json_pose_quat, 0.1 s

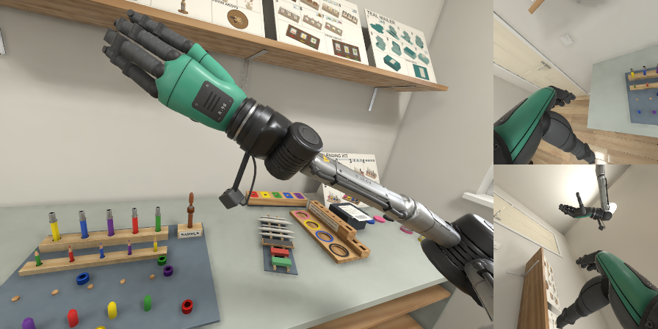R 510 -113 1282, 94 18 29, -27 90 34, 96, tips 15 -12 123, 21 106 124, 4 106 125, -13 107 122, -28 104 102. L 485 287 1289, 0 0 -100, -95 -30 0, 96, tips 15 12 123, 21 -106 124, 4 -106 125, -13 -107 122, -28 -104 102. Base. Head -34 7. Camera 180 -52 1259, 77 -56 -30, -55 -82 12
{"right": {"position": [0.510, -0.113, 1.282], "rotation": [0.773, 0.052, 0.595, 0.215], "gripper": 0.096, "thumb": [0.015, -0.012, 0.123], "index": [0.021, 0.106, 0.124], "middle": [0.004, 0.106, 0.125], "ring": [-0.013, 0.107, 0.122], "little": [-0.028, 0.104, 0.102]}, "left": {"position": [0.485, 0.287, 1.289], "rotation": [0.001, -0.806, 0.592, 0.000], "gripper": 0.096, "thumb": [0.015, 0.012, 0.123], "index": [0.021, -0.106, 0.124], "middle": [0.004, -0.106, 0.125], "ring": [-0.013, -0.107, 0.122], "little": [-0.028, -0.104, 0.102]}, "base": [0.000, 0.000, 0.000], "head": [-0.602, 0.120]}

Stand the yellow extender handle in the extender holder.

{"right": {"position": [0.543, -0.148, 1.293], "rotation": [0.697, 0.231, 0.631, 0.251]}, "left": {"position": [0.484, 0.287, 1.290]}}
